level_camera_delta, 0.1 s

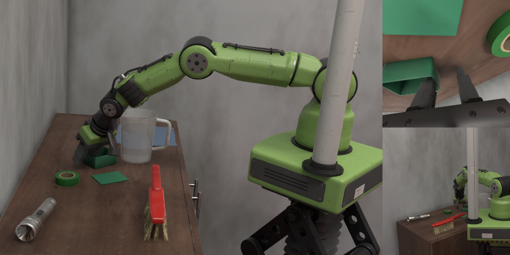R -253 572 1435, -40 85 35, -66 0 -75, 38. Camera 602, 3 30 95, 100 -9 0

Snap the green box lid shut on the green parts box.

R486500481500500500498
